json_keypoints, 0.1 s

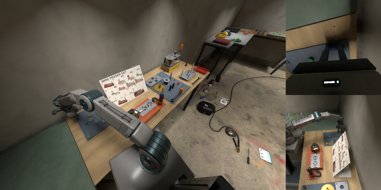R 651 363 26, 0 0 -100, 100 6 0, 29. Base. Camera -9 108 765, 57 -36 -73, -54 -84 0
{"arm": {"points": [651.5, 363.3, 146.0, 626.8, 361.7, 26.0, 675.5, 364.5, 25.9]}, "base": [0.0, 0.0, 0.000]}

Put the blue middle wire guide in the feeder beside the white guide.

{"arm": {"points": [651.5, 363.5, 152.8, 633.9, 362.3, 32.8, 668.6, 364.3, 32.7]}}
